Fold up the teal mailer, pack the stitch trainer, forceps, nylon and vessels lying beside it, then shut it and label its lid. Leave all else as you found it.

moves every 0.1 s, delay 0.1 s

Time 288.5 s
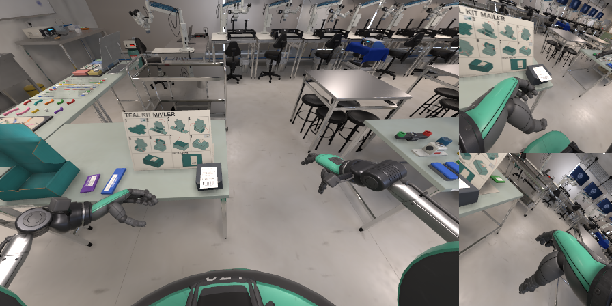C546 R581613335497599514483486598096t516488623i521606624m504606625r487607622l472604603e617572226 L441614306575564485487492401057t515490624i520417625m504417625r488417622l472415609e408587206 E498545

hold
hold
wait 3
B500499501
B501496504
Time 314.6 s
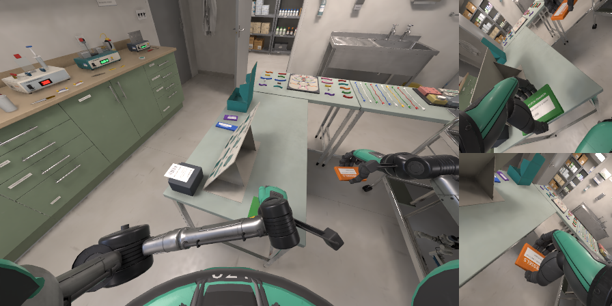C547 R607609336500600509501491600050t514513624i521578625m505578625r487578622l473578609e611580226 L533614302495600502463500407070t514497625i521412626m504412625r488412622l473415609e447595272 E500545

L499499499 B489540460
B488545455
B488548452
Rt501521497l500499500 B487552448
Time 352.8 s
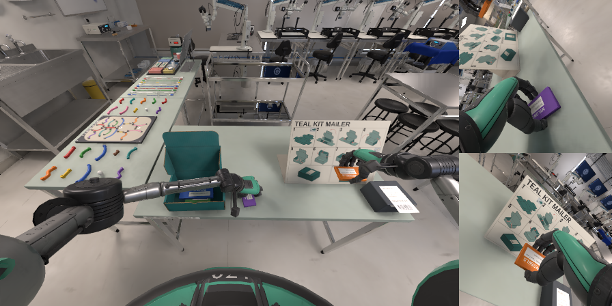C546 R607609336500600509501491600050t515513624i522578625m504578625r487578622l472574609e610580225 L523655338498597522401501484055t515491625i521419625m504422625r488449621l472447609e430576292 E500545

Lt501475496i500511499m500506499r500481500
Lt501480497i500512499m500508499
Lt500480496i500515498m500511498r500501500l501500500
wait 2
L498486496e494492504
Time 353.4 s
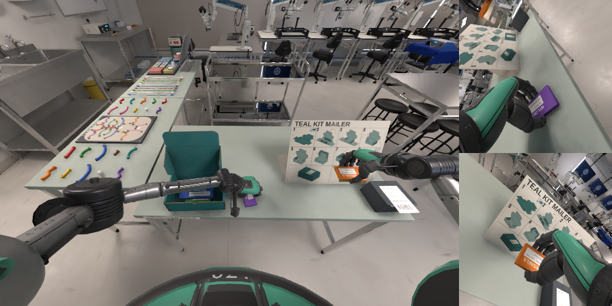C546 R607609336500600509501491600050t515513624i522578625m504578625r487578622l472574609e610580225 L523655338498597522401501484049t516484624i520420625m503421625r487427622l473425610e430576292 E500545

L498468493
L499453491500499501500
L498452488500497501500
L494457485500491500500
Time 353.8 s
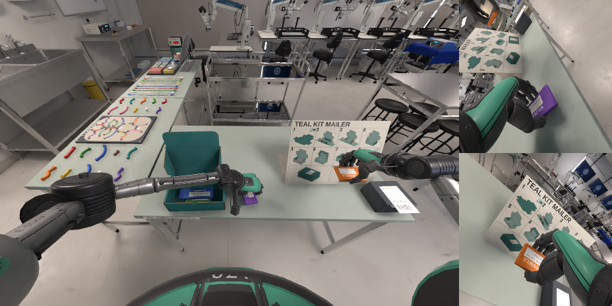C547 R607609336500600509501491600050t515513624i522578625m504578625r487578622l472574609e610580225 L523644335496597522401500484047t515484624i521420625m503423625r488428622l473426610e425572293 E500545

L489466481499485500500
L486477481499482500500
L485486483500481500500
L484492484500480500500
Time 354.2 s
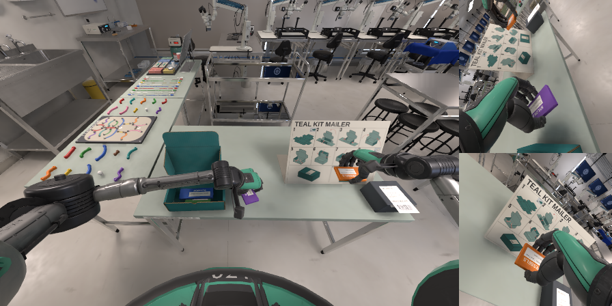C546 R607609336500600509501491600050t515513624i522578625m504578625r487578622l472574609e610581225 L519630328493598521406500467047t515484624i521420625m503423625r488428622l473426610e418572290 E500545

L484494485500480500500
L483496487500480500500
Rt499521496i499488498m500494499r501497500 L482497489500480501500e495507491
L481497491500480501500e495505492
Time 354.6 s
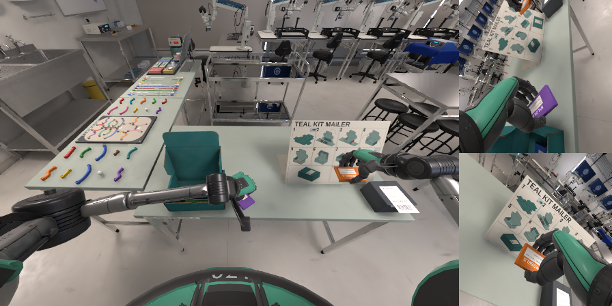C546 R607609336500600509501491600050t515513624i522578625m504578625r487578622l472574609e610580225 L512627322488598518419501442047t515484624i521420625m503423625r487428622l473426610e414576284 E500545

L481498492500480500500
L480498494500480500500
L478499495500481501500
L478499497500481501500
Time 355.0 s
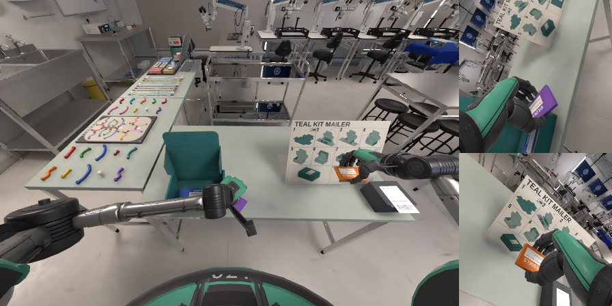C546 R607609336500600509501491600050t514513624i521578625m504578625r488578622l472574609e610580225 L503626319483598514439501421047t515484624i521420625m503423625r487428622l473426610e412578280 E500545

L477499498500481501500
L476499499500480500500
Rt502521496 L474499500500480500500
L471500502500481501500e492499494
